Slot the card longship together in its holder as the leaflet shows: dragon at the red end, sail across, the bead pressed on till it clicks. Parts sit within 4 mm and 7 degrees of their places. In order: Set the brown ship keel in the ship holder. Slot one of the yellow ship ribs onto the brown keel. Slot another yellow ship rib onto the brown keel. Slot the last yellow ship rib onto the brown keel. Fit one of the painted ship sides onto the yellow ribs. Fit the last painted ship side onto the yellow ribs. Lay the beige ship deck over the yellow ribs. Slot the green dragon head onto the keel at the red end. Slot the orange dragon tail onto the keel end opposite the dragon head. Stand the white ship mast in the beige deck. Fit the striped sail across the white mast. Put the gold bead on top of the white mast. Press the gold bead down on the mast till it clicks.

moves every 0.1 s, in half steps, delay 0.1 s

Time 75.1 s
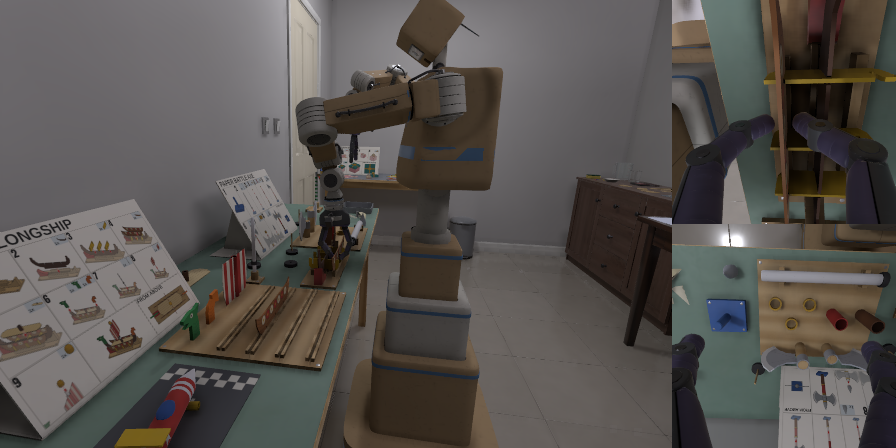C514 R518527632500600500483500402126t500426646i500574647e562443661 L502592514507600500402507517015t500516646i500484646e489494468

hold
L501486498
L503468497t500501500i500499500
L501444493
L497424485
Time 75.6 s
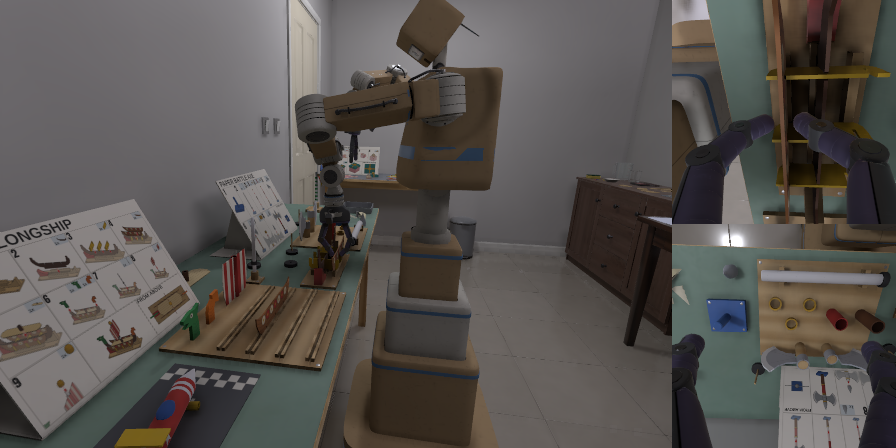C514 R518527632500600500483500402126t500426646i500574647e562443661 L502586513507600501402507517016t500517646i500484646e489491467

L489422464
L481434439499500502500
L474452414
L470470403499500502500
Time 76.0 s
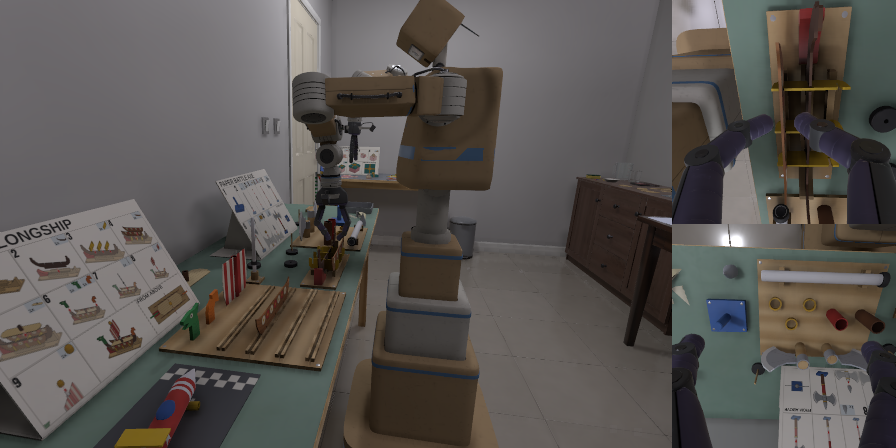C514 R518527632500600500483500401126t500426646i500574647e562443661 L498572502505600501402505517017t500517646i500483646e488480454

L468486396
L469498399499500502500e528486413
L468506396
L467508397499500504500
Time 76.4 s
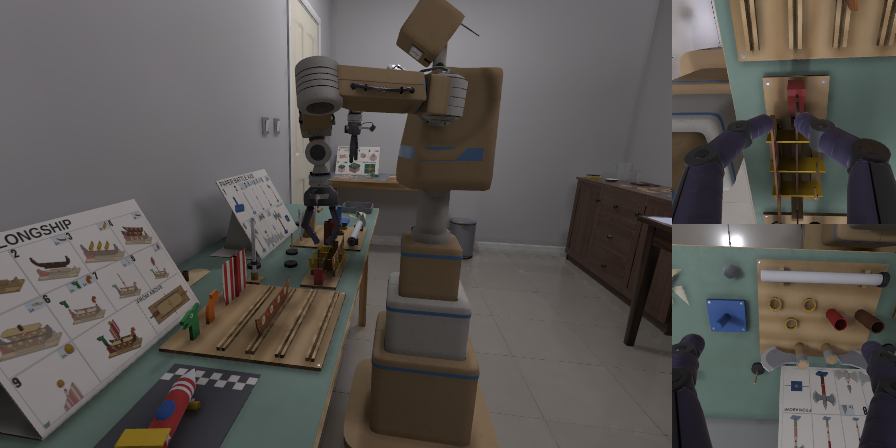C514 R518527631500600500483500402126t500426646i500574647e562443661 L490571481505600500401505517017t500517646i500483646e494478434

L467514397
L469518399499500504500
L469520399
L470520400
